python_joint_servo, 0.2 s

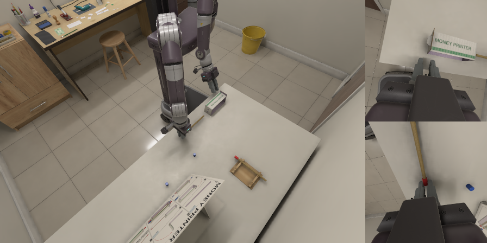R joints 46 65 -4 85 0 33 -130, 396 -537 24, 1 0 -100, 99 -12 1, 11. L joints -60 61 -8 110 -111 24 163, 375 -190 45, 52 -15 -84, -11 -99 11, 18. Torso joints 699. Base. Camera 721 -879 863, -37 41 -83, 79 61 -6
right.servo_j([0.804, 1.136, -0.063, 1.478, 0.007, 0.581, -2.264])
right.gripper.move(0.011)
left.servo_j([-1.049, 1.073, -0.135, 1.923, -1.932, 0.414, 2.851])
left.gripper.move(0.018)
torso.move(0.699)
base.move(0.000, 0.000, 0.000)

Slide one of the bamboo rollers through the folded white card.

right.gripper.move(0.000)
left.servo_j([-1.048, 1.071, -0.135, 1.923, -1.931, 0.413, 2.849])
